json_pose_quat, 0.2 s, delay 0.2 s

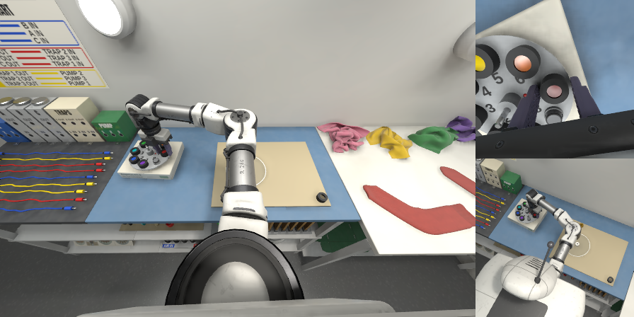R 739 309 78, 0 -1 -100, -24 -97 1, 44. Base. Head -2 50. Camera 247 -3 601, 64 -2 -76, -3 -100 0
{"arm": {"position": [0.739, 0.309, 0.078], "rotation": [0.006, 0.993, -0.122, 0.000], "gripper": 0.044}, "base": [0.000, 0.000, 0.000], "head": [-0.033, 0.870]}

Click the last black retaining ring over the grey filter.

{"arm": {"position": [0.739, 0.309, 0.085], "rotation": [0.003, 0.993, -0.122, 0.000], "gripper": 0.051}, "head": [-0.032, 0.869]}
